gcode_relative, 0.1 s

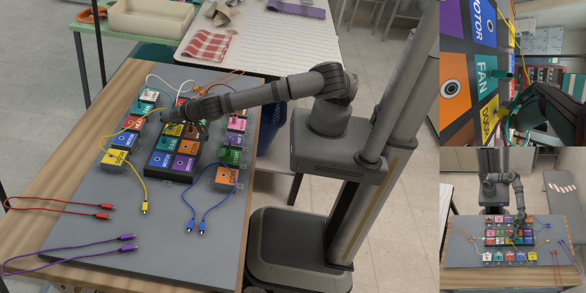R 581 185 83, 20 -64 -74, 97 21 8, 3, tips 12 27 104, 13 48 105, 6 38 53. Base. Camera 346 1114 780, 6 -77 -63, -99 -15 9

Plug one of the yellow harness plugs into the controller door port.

G91 G1 X0.0 Y0.0 Z0.0 A0.0 B0.0 C0.0 S0.0
M100 (thumb) 0.3 2.6 -1.0
M100 (index) 0.9 -2.9 -1.4
